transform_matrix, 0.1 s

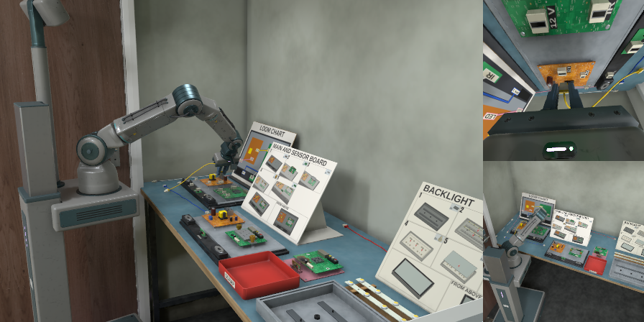R 641 73 906, 10 61 -79, -99 15 -1, 19. Base. Camera -391 -1655 1431, 54 81 -23, 83 -55 0
matrix: -0.109 -0.989 0.098 0.641 -0.779 0.146 0.610 0.073 -0.617 -0.009 -0.787 0.906; gripper: 0.019
base: 0.000 0.000 0.000

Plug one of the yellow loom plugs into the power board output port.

matrix: -0.109 -0.989 0.097 0.640 -0.780 0.146 0.609 0.073 -0.617 -0.009 -0.787 0.906; gripper: 0.000
